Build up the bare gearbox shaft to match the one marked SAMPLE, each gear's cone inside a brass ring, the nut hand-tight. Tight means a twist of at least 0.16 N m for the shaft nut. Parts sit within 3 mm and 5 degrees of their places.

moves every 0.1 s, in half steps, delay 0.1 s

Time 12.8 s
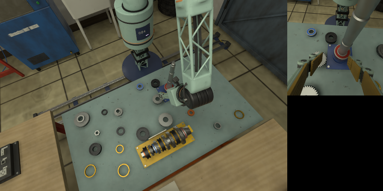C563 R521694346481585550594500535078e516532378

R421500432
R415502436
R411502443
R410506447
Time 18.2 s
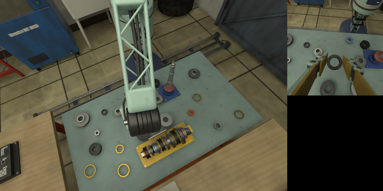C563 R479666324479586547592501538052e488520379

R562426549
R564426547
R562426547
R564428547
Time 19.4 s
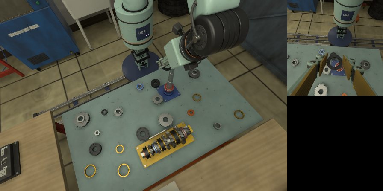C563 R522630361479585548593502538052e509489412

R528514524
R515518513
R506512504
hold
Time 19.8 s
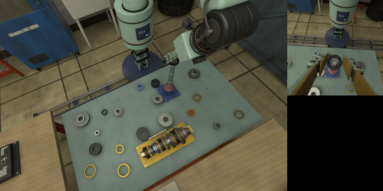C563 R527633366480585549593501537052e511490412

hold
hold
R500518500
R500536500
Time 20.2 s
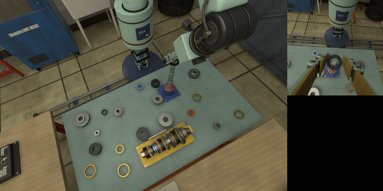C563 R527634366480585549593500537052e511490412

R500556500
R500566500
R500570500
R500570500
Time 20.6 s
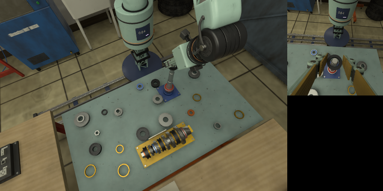C563 R527648366480584550593500537052e514497405

R500570500
R500570500
R500570500
R500568500
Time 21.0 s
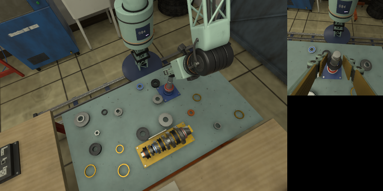C563 R527664366480584550593500537052e517505398

R500558500
R500548500
R500536498
R500532498
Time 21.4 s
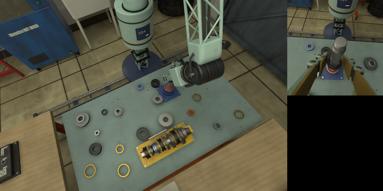C563 R527674366480584550593500537052e518511393

R500532500
R500538500
R500550500
R500560500
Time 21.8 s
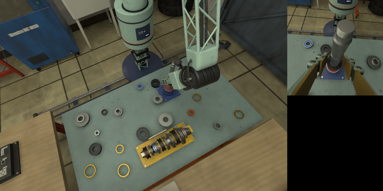C563 R527684366480584550593500537052e520517389

R500554500
R500542500
R500530500
R500522500
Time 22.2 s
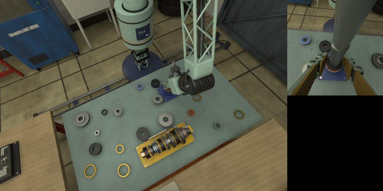C563 R527693366480584550593500537052e521524385

hold
R500502500
hold
hold
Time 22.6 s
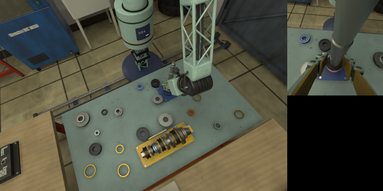C563 R527695366480585549593500537052e521524384

R500502500500500500524
hold
hold
hold
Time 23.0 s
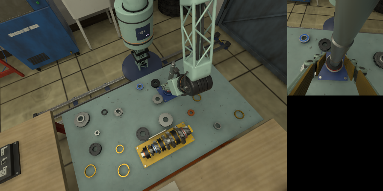C563 R527695366480585549593500537076e521525384

hold
hold
R501498488
R503494466
R495494440
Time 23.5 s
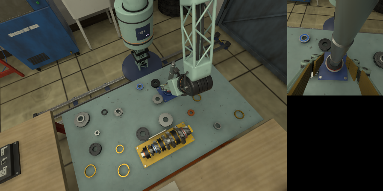C563 R528695362480585549593500537076e521525384

R478494421
R452498419500500500540
R427502431500500500540
R408504447498500500540
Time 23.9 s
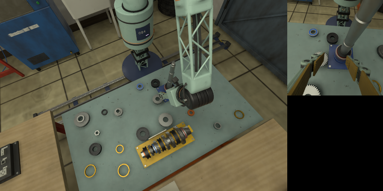C563 R518694346480584550593500537078e513532377

R398506458498498500540
R395504468498496500537
R392504474498494502500
R392504480498492502500
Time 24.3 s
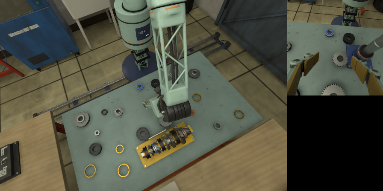C563 R498695339481585550593499538125e498534372

R390504482498492502500
R390502484498492504500
R390502484498490504500
R391502486498490504500
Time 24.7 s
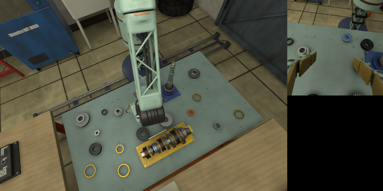C563 R472695334478585548590499543126e484534370

R389502486498490502500
R390504484500490502500
R390504484500492504500
R390506484498492504500
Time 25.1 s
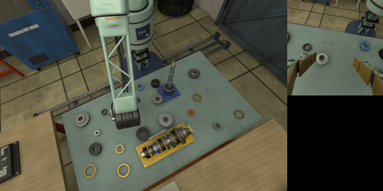C563 R448696330476585547588498548126e470536369

R390504484498492504500
R390506482498492504500
R390506482498492504500
R390502484498492504500
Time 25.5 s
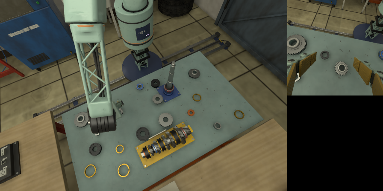C563 R424697326474585546586499552126e456539368

R390502482498490502500
R390504484498490502500
R390504484498492504500
R394506484498492504500
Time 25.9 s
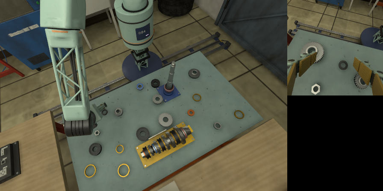C563 R403697323472585544583498556126e442544369

R399510486498492504500
R417516488498492504500
R445522490498494504500
R472520496
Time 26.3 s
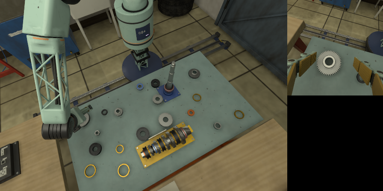C563 R384699319470585543581498559126e432550368

R488512499
hold
R502500500
hold
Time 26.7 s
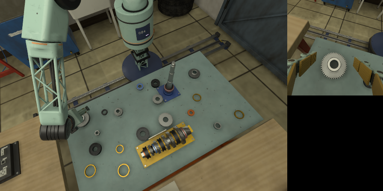C563 R381702319469585543580500560126e432551368

hold
R500520500
R500542500
R500552500
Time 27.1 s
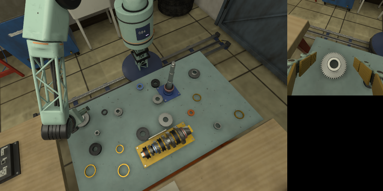C563 R381706319468585543580500560126e432554367

R500544500
R500532500
R500522500
R500510500
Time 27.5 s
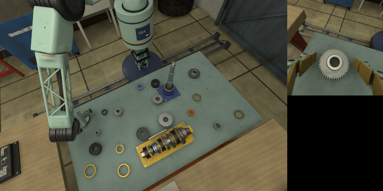C563 R381713319468585543580500560126e431560365

hold
R500500500
R500500500500498500468
hold
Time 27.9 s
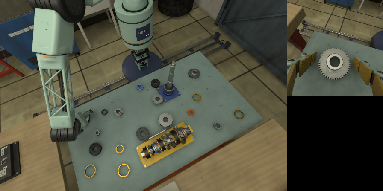C563 R381714319468585542580500560126e431560365

R500500500500500500500
R500500500
hold
hold
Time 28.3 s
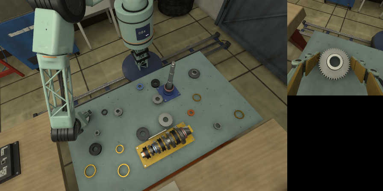C563 R381714319468585542580500560105e431560365

hold
hold
R502480500
R506454502
R518424505
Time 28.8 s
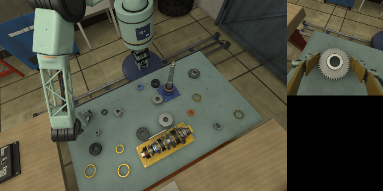C563 R382712319468585543580500560105e432557366

R535402507500498500500
R553400514
R566410519502498500500
R576426522502498500500
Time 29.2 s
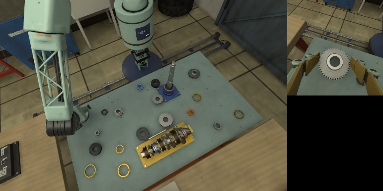C563 R392692323467585540578501562105e440538372

R582434524504498500500
R586438523504496498500
R588442525
R590444527502498498500
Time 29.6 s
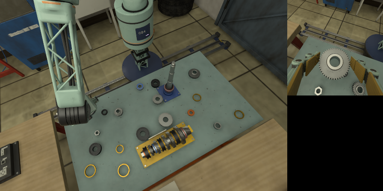C563 R410679329465585539576501565105e452524378

R592446525502496498500
R590444527504496500500
R588444527504498500500
R590444525504498498500
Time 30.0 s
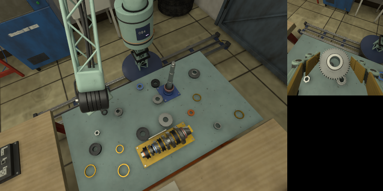C563 R427670334463585538574502568105e466512385

R590444525502498498500
R590444527502498498500
R588440525502496498500
R586438525
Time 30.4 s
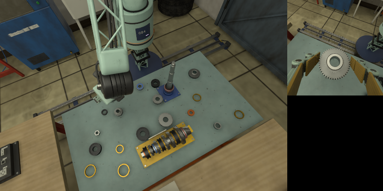C563 R447658340462585537572501570105e478501394

R588438525502498498500
R586440525504496498500
R586440525504496500500
R588440525502498500500
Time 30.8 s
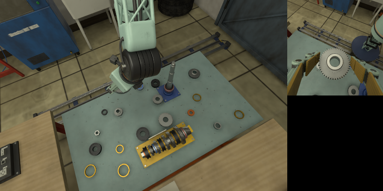C563 R465646346461585536569501573105e488493403

R590442525502498500500
R590446527502496498500
R592452527502496498500
R597458531502498498500
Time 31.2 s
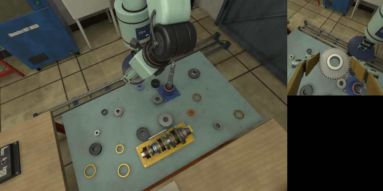C563 R484635352460585534566501575105e499486412

R598464529502498498500
R598472529504496500500
R598480529502496500500
R600490528502496498500
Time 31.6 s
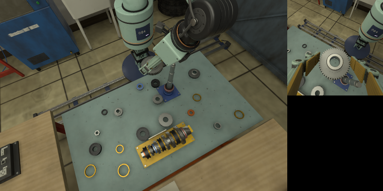C563 R505629359458585533564501577105e510484419

R594496529
R576506522502498498500
R555512516
R535516509
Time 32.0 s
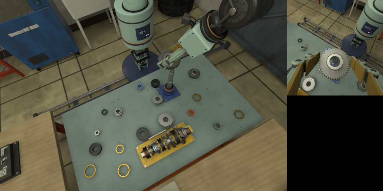C563 R523629365457584532561501579105e519485421

R518516505
R508508501
hold
R502494498
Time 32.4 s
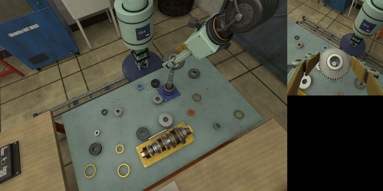C563 R527633366458585533562500578105e521487420

hold
R502498500
R500510500
R500528500
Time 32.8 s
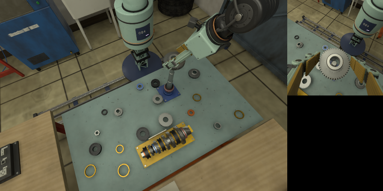C563 R527634366458585533562500578105e521487419

R500546498
R502560498
R502564500
R502564500
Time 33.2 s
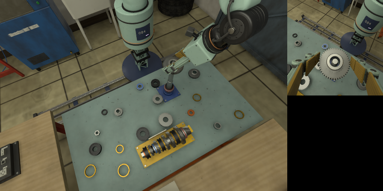C563 R527648366458584534562500578105e524494413

R502562500
R500562500
R500562500
R502562500
